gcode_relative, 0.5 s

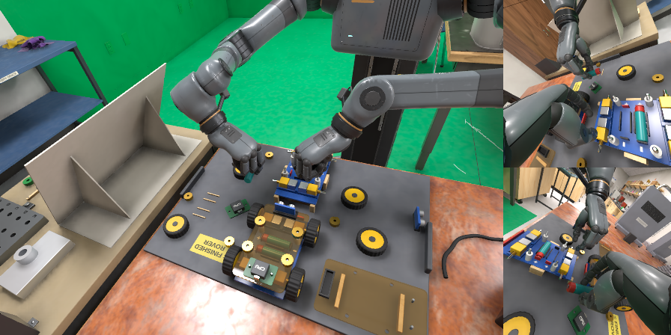R 613 -148 119, -3 3 -100, 9 100 3, 3, tips 16 33 123, 25 60 125, 6 45 64, -14 42 57. L 554 -14 109, 1 -4 -100, -74 67 -3, 10, tips 17 -28 124, 25 -65 125, 6 -44 74, -13 -40 66. Camera 992 161 595, -56 -45 -69, -53 84 -12

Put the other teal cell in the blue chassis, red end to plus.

T1 G91 G1 X-63.2 Y60.1 Z13.2 A-0.2 B1.1 C53.9 S0.0
T2 G91 G1 X92.1 Y96.6 Z3.6 A0.9 B0.8 C28.3 S11.1
